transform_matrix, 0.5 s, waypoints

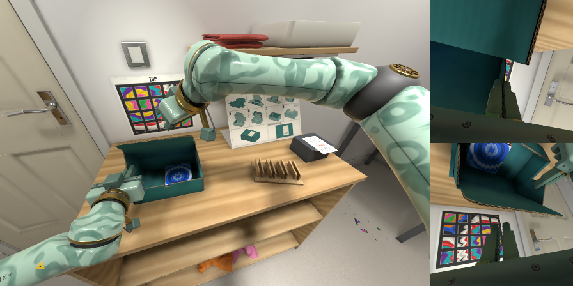R 585 5 253, 56 43 -71, -62 79 -1, 6. L 581 152 116, 98 -1 -20, 1 100 -1, 2. Base. Head -15 36. Camera 216 -23 445, 78 -21 -59, -26 -97 0
right matrix: -0.552 -0.617 0.561 0.585 -0.439 0.787 0.433 0.005 -0.709 -0.008 -0.705 0.253; gripper: 0.006
left matrix: -0.197 0.007 0.980 0.581 -0.011 1.000 -0.009 0.152 -0.980 -0.013 -0.197 0.116; gripper: 0.002
base: 0.000 0.000 0.000
head: -0.260 0.629

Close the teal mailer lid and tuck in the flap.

right matrix: -0.546 -0.625 0.558 0.548 -0.444 0.781 0.439 0.023 -0.710 -0.008 -0.704 0.214; gripper: 0.008
left matrix: -0.229 -0.012 0.973 0.584 -0.014 1.000 0.009 0.155 -0.973 -0.012 -0.229 0.112; gripper: 0.000
